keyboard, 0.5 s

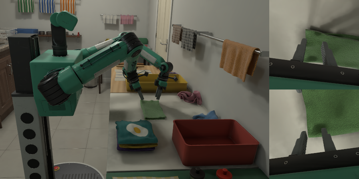R 67 563 1400, 41 91 5, 11 1 -99, 34. L 174 560 1404, -20 98 -2, 9 0 -100, 34. Base. Camera 610, 1 34 94, 100 -3 0

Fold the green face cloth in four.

R> d3 f24 s5 L> d1 f24 s6
